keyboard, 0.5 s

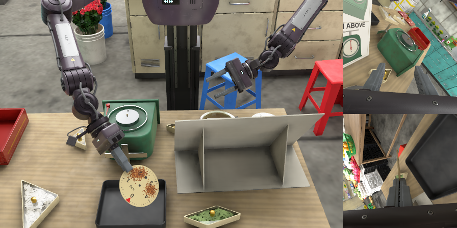R -144 752 707, 55 63 -54, -45 77 45, 0. L 125 730 1056, -91 32 -27, -41 -58 70, 54. Base. Camera 921, -2 62 78, 100 3 0

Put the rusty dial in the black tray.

R> d2 f33 s4 i2 j1 L> d64 f14 w21 i11 q15 j7
